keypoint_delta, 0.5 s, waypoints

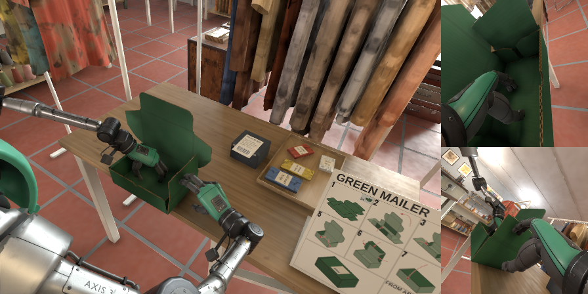R -46 621 484, -59 54 60, -37 -84 38, 76, tips 15 1 125, 23 92 125, 6 92 125, -10 40 66, -22 39 60. L -195 697 604, 0 100 0, -100 0 -1, 53, tips 15 -13 124, 23 -81 125, 6 -81 125, -9 -41 65, -22 -39 58. Base. Camera 714, 5 66 75, 100 -7 0

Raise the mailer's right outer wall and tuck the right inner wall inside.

R501501502505511494495489505t500492499i499509500m498508500r499504528l501500517 L496514500495500499504501499t500501501i500499500m500499500r500500499l500500499 B500500500
